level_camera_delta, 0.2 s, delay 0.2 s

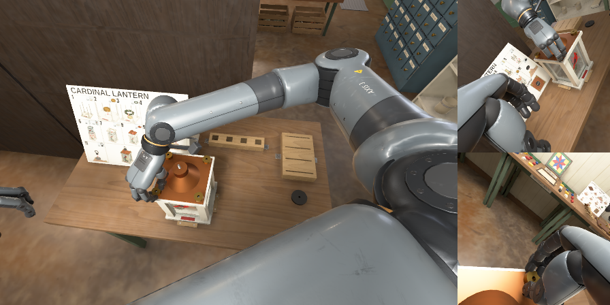R -192 530 218, -1 100 -2, -63 -2 -78, 14, tips 15 31 123, 25 60 124, 6 63 124, -13 40 60. L -434 426 110, 0 100 -1, -60 -1 -80, 45, tips 17 -16 123, 26 -77 125, 6 -77 125, -13 -40 66. Base. Head -23 57. Camera 1594, 0 84 54, 100 0 0

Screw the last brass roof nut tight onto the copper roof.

R498500499499524502486t508538481i498481492m500481491r500501497 L499500500t500500500i501500500m500500500r500500500 B500500500
